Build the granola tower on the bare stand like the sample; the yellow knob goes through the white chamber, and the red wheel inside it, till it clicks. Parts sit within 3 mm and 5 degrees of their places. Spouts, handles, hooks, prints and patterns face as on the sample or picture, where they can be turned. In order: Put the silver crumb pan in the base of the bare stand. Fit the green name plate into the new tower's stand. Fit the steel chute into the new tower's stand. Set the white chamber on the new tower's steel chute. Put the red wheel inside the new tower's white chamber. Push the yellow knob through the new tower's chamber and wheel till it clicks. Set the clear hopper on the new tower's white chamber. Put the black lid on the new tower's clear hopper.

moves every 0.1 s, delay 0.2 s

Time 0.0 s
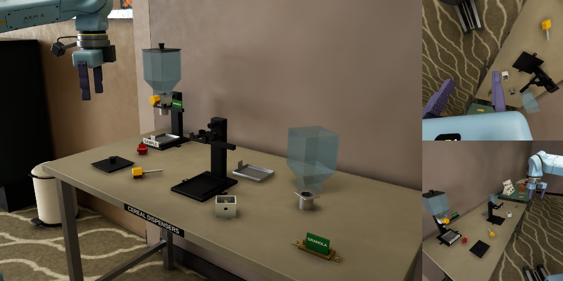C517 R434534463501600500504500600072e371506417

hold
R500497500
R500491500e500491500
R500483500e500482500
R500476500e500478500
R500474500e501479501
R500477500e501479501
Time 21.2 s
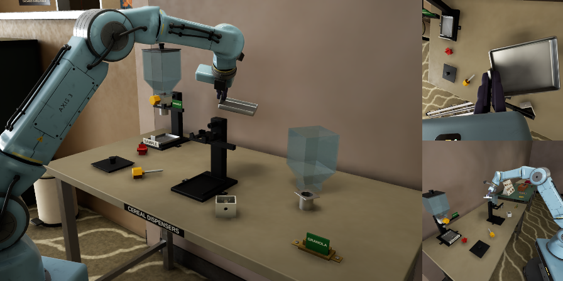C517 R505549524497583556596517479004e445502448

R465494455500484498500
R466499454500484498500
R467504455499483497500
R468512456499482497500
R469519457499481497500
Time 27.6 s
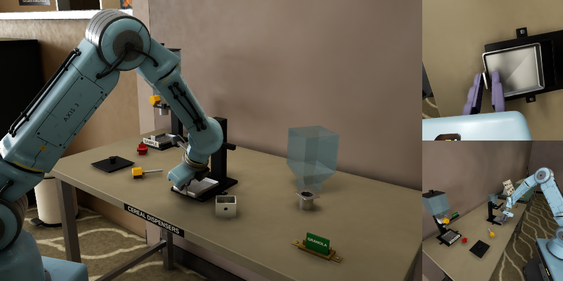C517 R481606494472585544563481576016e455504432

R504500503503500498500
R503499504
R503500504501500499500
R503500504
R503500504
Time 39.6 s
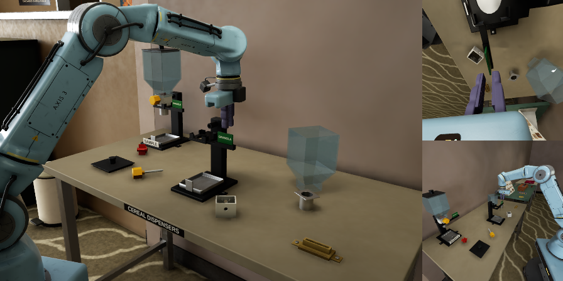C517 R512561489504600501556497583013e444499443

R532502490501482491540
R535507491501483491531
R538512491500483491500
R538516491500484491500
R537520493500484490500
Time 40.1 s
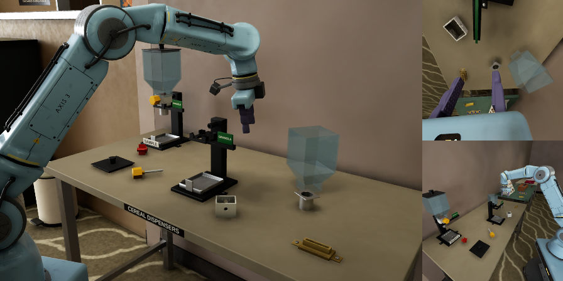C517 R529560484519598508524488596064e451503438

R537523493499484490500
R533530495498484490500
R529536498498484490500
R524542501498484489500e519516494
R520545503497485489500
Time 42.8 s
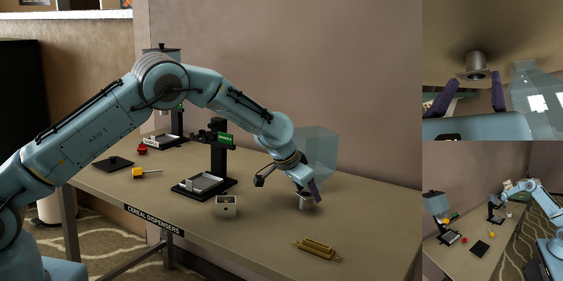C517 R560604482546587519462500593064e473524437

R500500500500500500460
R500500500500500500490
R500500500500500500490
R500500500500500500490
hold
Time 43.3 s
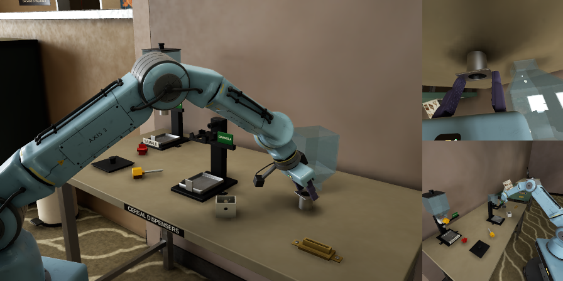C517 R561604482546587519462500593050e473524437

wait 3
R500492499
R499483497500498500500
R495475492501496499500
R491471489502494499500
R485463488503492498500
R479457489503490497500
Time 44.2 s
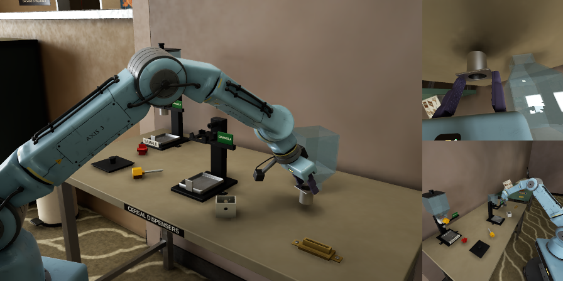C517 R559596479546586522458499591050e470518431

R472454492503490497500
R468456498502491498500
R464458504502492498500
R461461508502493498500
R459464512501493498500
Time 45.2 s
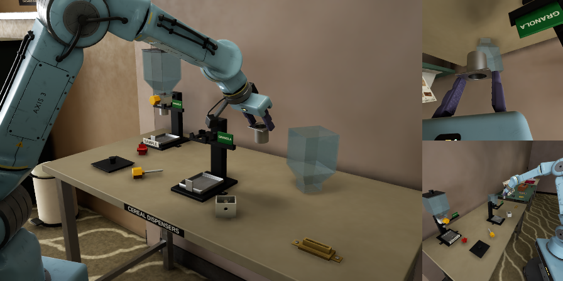C517 R524556482545580540436498576050e440491415

R456491530501495498500
R457500533501495499500
R461510534501495499500
R467517532501495498500
R476521526501496498500
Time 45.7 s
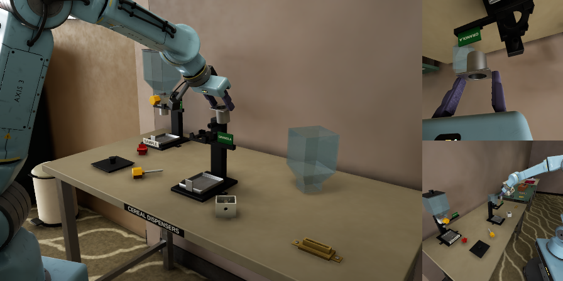C517 R500549498543578546428499570050e424485419

R485520519501497499500
R493519511501497499500
R498517505
R500510502
hold
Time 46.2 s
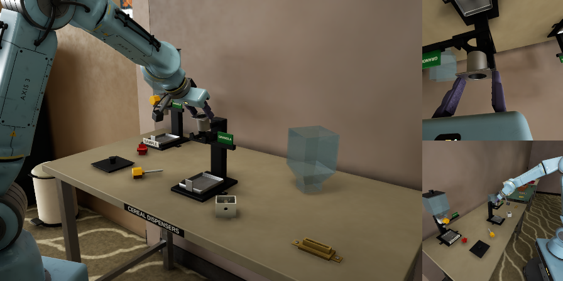C517 R489560511542576550423500564050e425486426

hold
hold
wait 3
R500501500
R500502500
R499503500
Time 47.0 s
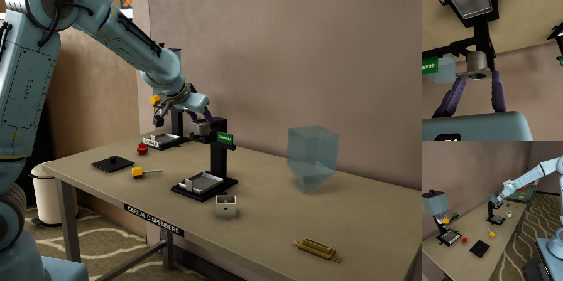C517 R489562511542576550423500564050e425487427

R499503500499499500500
R499503500
R500504499
R499504499
R499503498
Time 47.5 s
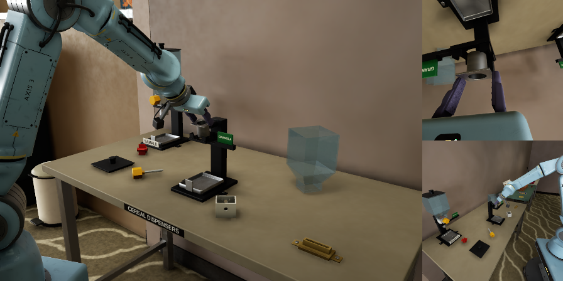C517 R488564511541576550422500563050e426487427

R499501499498500502500
R501501501495500505500
R502502502492500506500
R502503503492500506500
R502503503493500505500
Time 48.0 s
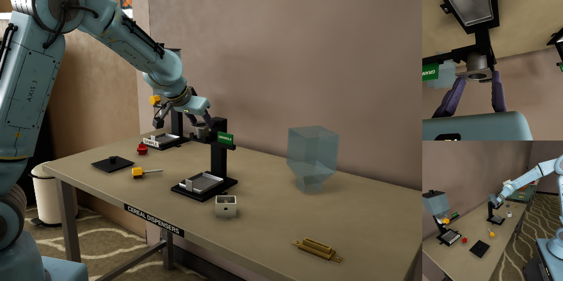C517 R488565511537582545422500563050e428488428

R502504502496500504500
R501505501498500502500e508504501
R501505501
R500505500
R500505500
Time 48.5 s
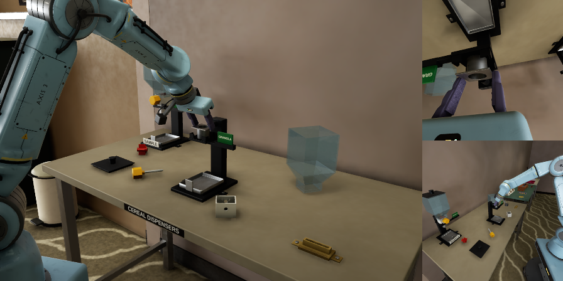C517 R489567512532587538422500563050e432490430

R500504500
R500505500
R500505500
R500505500
R500504500
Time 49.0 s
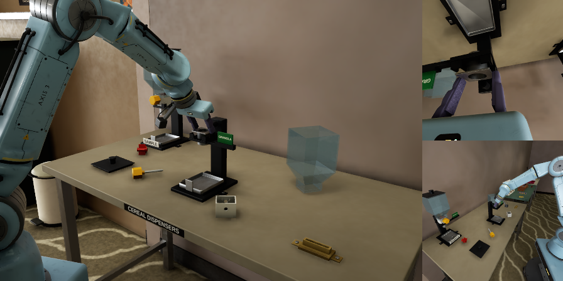C517 R489570512532587539422500563050e433491431

R500504500
R500505500
R500505500
R500505500
R500505500
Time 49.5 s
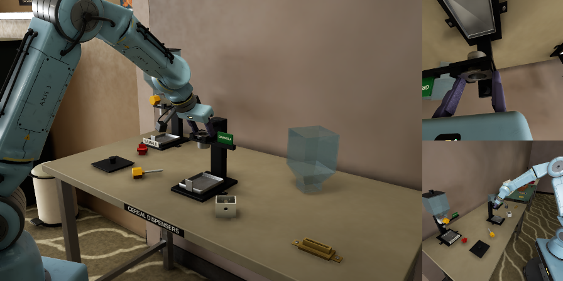C517 R489573512532587539422500563050e434491432

R500505500
hold
hold
R500502500500500501511
R500501500
R499500501
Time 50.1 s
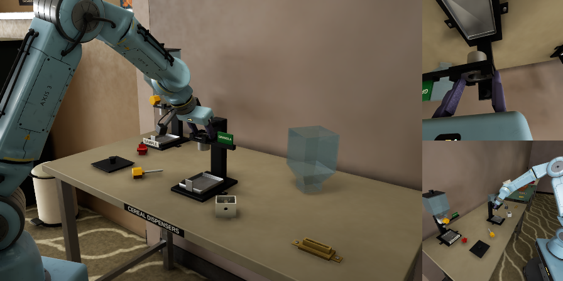C517 R489574512532586539422500563050e434492432

R499500501
R498500502
hold
hold
hold
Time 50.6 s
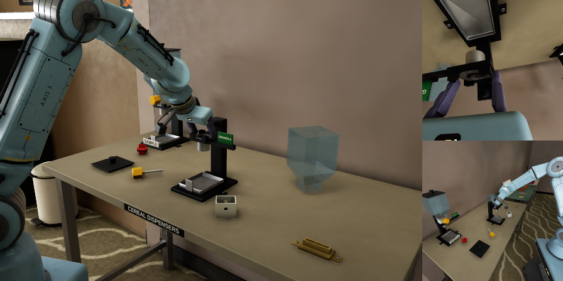C517 R489574513531587539422500563061e434492433

R498491498498499500500
R497482494497497500500
R496476488494495501500
R496476483492493502503
R497481476491491502500
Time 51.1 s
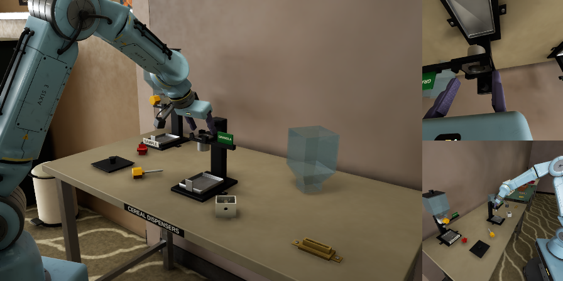C517 R487567510529589535420503560061e432490430

R501490469490489502500
R507501462490488502500
R512511457489488503500
R515521457489488504500
R517528460489487504500
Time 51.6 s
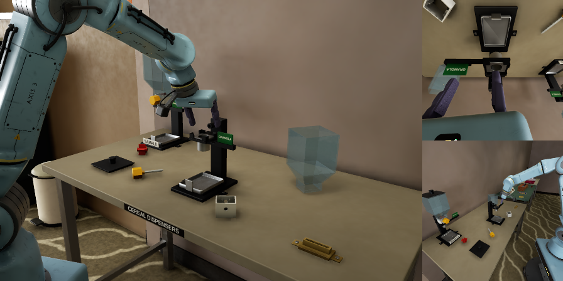C517 R488563495521595525410508544064e430488423

R517532463490487504500e526510490
R516536467490487505500
R515540472491487505500
R512541477492488505500
R508539484493491504500
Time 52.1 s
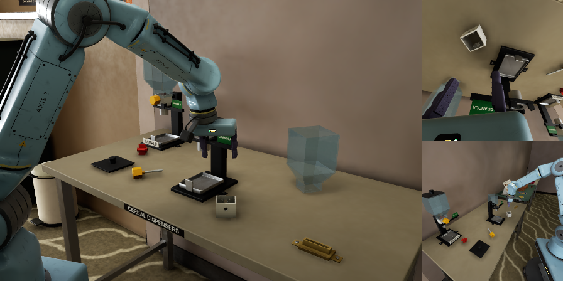C517 R497580474508599509402506519064e441492418

R505535490495493503500
R502527496497495502500
R501519498498497502500
R500510500
R500503500
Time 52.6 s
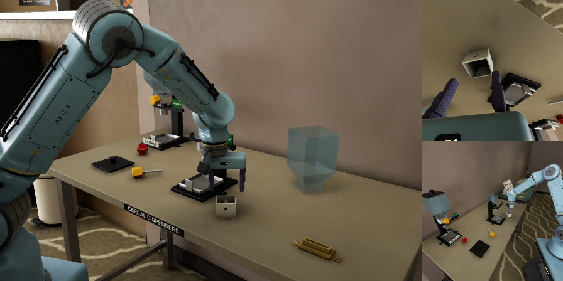C517 R500600468500600500400500504064e456501419

hold
hold
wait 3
R500510500
R500519500501500500500
R500521500
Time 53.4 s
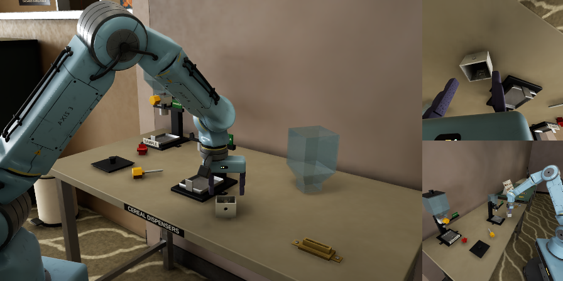C517 R501601468500600500400500504064e456502420

R500516500
R502510501
R504503500
R503500500
hold
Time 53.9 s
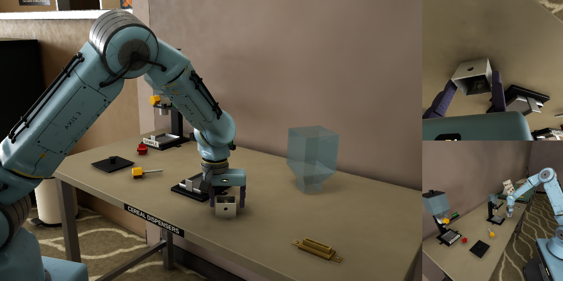C517 R501609468500600501400500504064e460505421

hold
R500500500500499499481
hold
R500500500500500500500
hold
hold
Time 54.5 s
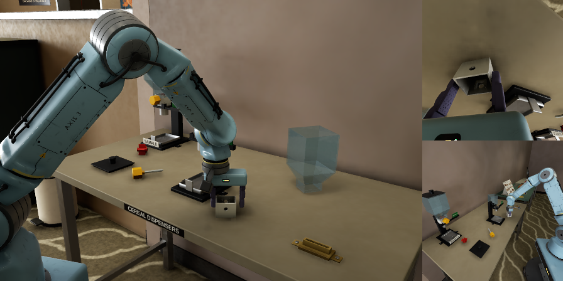C517 R502609468501600501400501503056e460506421

hold
hold
R500500500500500500490
hold
hold
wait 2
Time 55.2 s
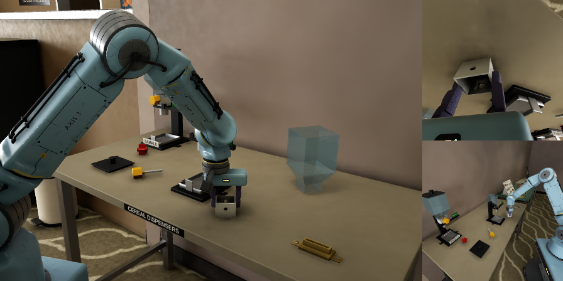C517 R502609468501600501400501503050e460506421

R499490500
R498480502500501500500
R494470505500504500500
R489466509500507500500e481485498
R484460514500509500500
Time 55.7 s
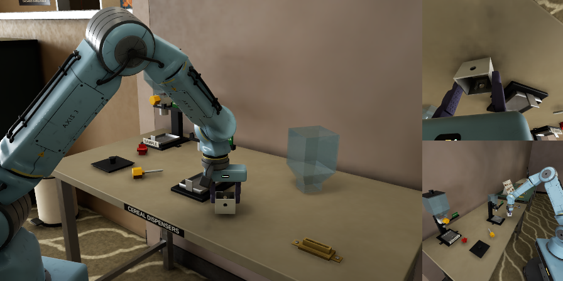C517 R501605468501600501400501504050e458504421

R481457517499511501500
R479457520499512501500
R479457522500512500500
R479459524500512500500
R480460527500513500500
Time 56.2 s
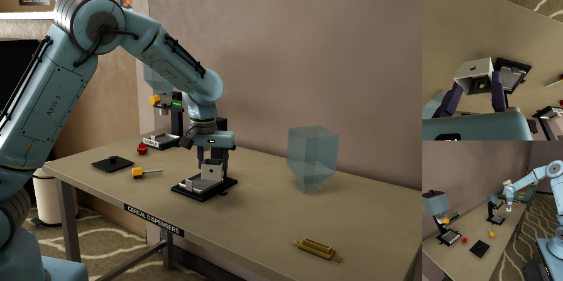C517 R493583476501600500402501522050e445495422

R484464532500514500500
R489469535500514501500
R496478539500514501500
R503488540500514500500e516515525
R508499538499513500500
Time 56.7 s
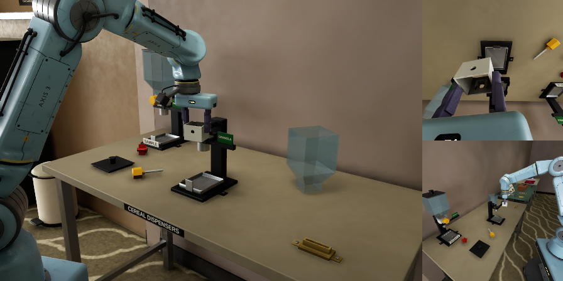C517 R483563492501600500411501545050e436491429

R511506531500511500500
R510512522500507500500
R508513512
R504509505
hold
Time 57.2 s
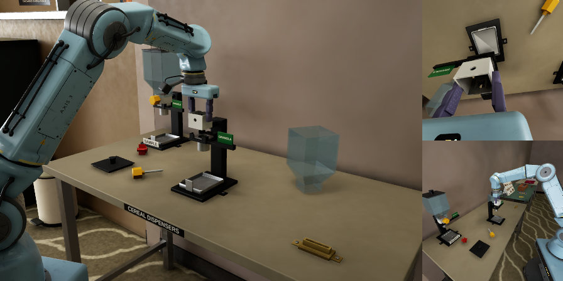C517 R487562510500600499423501563050e444500442

R500500500
hold
hold
hold
hold
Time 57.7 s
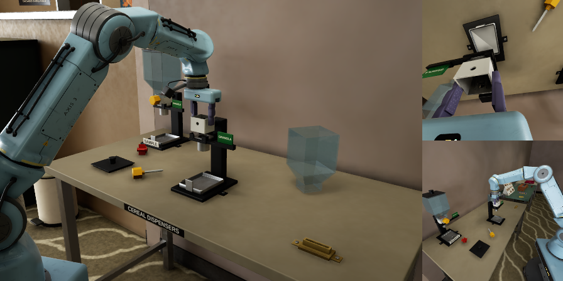C517 R488564511500600499423501564050e446501443

hold
R500501501501500499500
R501502501
R501503501501500499500
R501504501
R501504501
R501504500
R500505500
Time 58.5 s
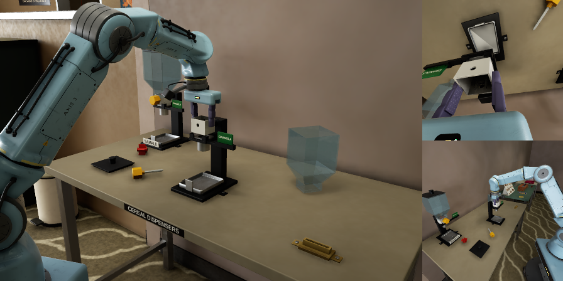C517 R488566512502600501423501564050e446501443

R500505500
R500505500
R500505500
R500505500
R500504500
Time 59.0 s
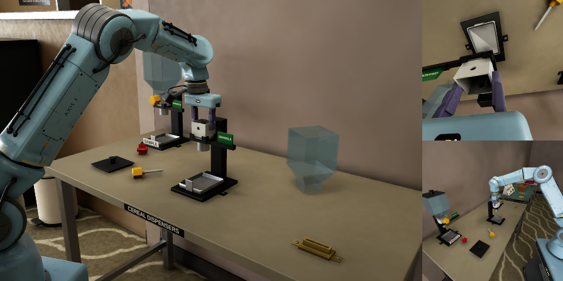C517 R489568512502600501423501564050e447502444

hold
hold
R500502500500500500511
R500500500
R499499501
R497498502
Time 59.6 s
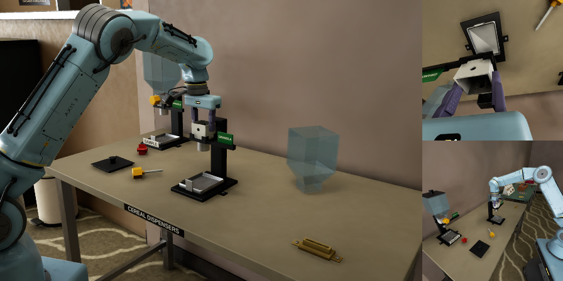C517 R489569512502600500423501564057e447502444

hold
hold
hold
R500491500
R500482500
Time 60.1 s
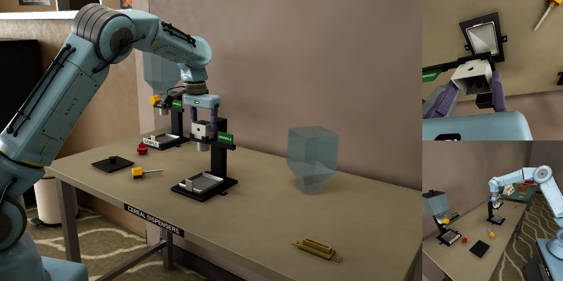C517 R488569512502600500423501564061e446502444

R498479502500503499500
R496481507500506498500
R489486515500510496500
R482492523501513495460
R475499533501515494460
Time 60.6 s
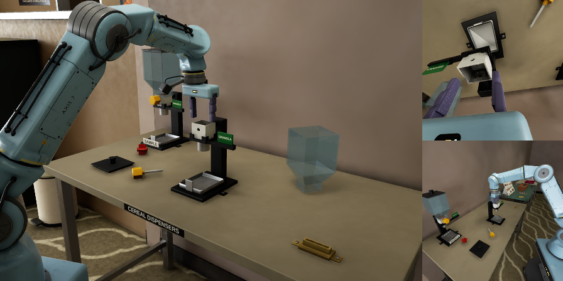C517 R487560514504600500427503568061e442500446

R471505538501516494460
R467511542501515495461
R468513541502514495500
R468516540502513495500e489514530
R468518539502513495500
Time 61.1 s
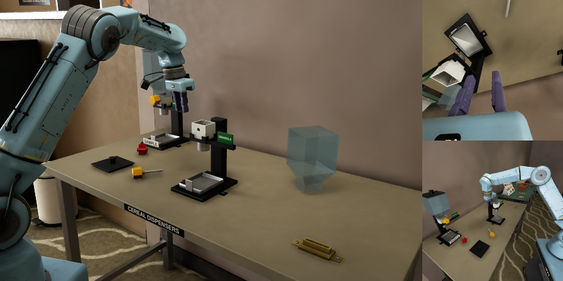C517 R472561534514599500450507586018e434504460

R469520538502512495500
R469522539502512495500
R470523538503511496500
R470524538503511496500
R471525536503511496500
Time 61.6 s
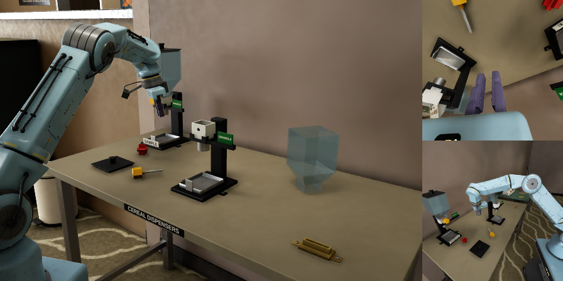C517 R456571553522597499470508595013e428512475

R472528537503511496500
R474530535503510496500
R476531533503510495500
R481531528503509496500
R486529522503508497500
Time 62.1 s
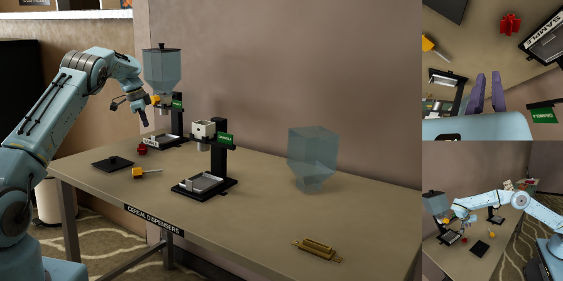C517 R441585573529596499491504599013e417529494

R494524512502506498500
R499519505501503499500
R502510502501501499500
R500504501
hold
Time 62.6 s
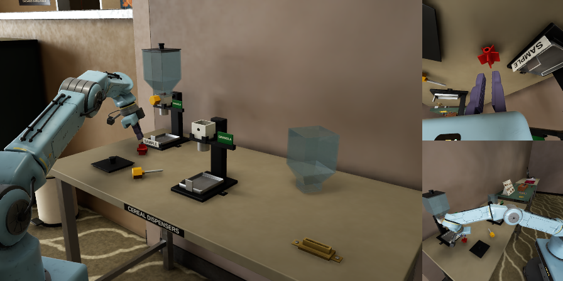C517 R435600583534594498504500600013e410546503

hold
hold
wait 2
R502507499500500501500
R503514499
R503515500
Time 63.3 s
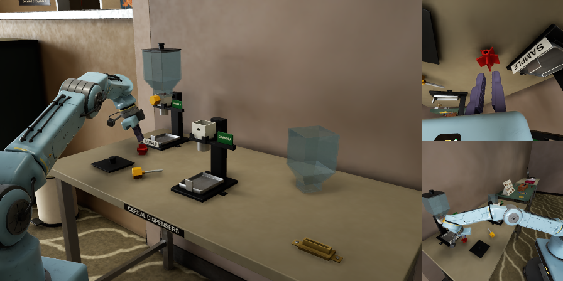C517 R435600583535594499504500600013e410546503

R501511500
R501506498
R501502496e506493496
hold
R500500499
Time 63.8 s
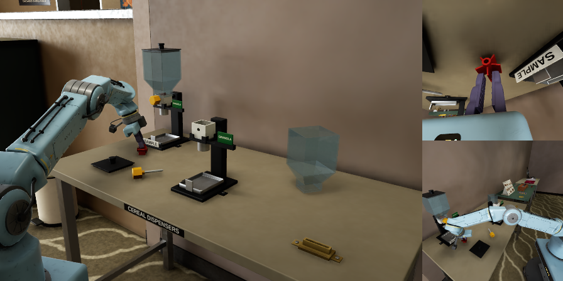C517 R436606582534594499504500600013e412546503

hold
R500500500500500500487
hold
R500500500
hold
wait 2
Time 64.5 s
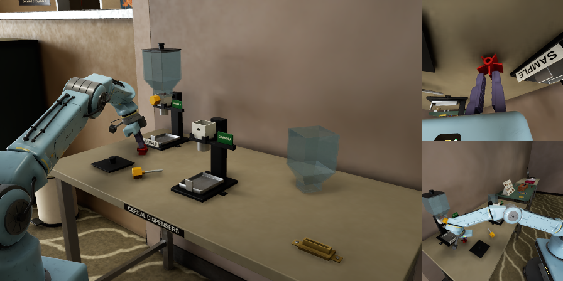C517 R436606582534594499504500600013e413546503

hold
hold
hold
hold
R501491499500498500500
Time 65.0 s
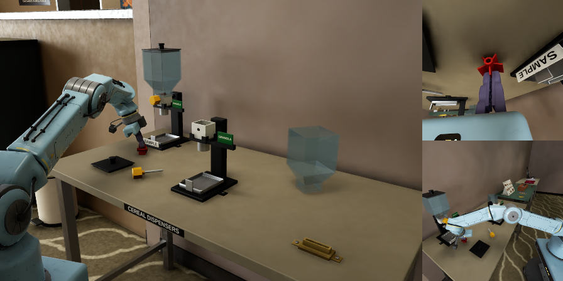C517 R436606582534594499504500600001e413546503

R502481498500495501500
R506472492499492501500
R512469485499491501500
R518467477499490501500
R522467471499489502500
